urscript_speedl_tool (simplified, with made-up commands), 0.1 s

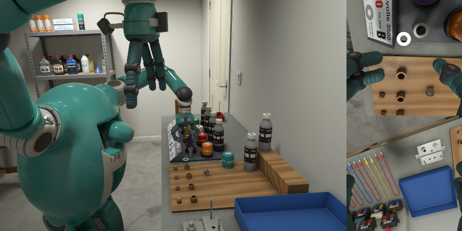R -54 79 431, 0 100 0, 22 0 98, 126, tips 0 -75 146, 12 74 147, -12 74 147. L 42 454 1059, 0 100 1, 100 0 4, 61, tips 0 46 145, 12 -33 135, -12 -31 133. Base. Camera 572, -1 29 96, 100 4 0

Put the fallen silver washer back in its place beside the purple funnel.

right: speedl(in_tool([0.000, 0.000, 0.000, 0.00, 0.00, 0.00]), a=5)
right: rq_move(0)
right: set_thumb([0.000, 0.000, 0.000])
right: set_index([0.000, 0.000, 0.000])
right: set_middle([0.000, 0.000, 0.000])
left: speedl(in_tool([0.000, 0.000, 0.000, 0.00, 0.00, -0.65]), a=5)
left: rq_move(152)
left: set_thumb([0.000, -0.032, -0.036])
left: set_index([0.000, -0.016, 0.000])
left: set_middle([0.000, 0.039, 0.002])
set_base([0.000, 0.000, 0.00])
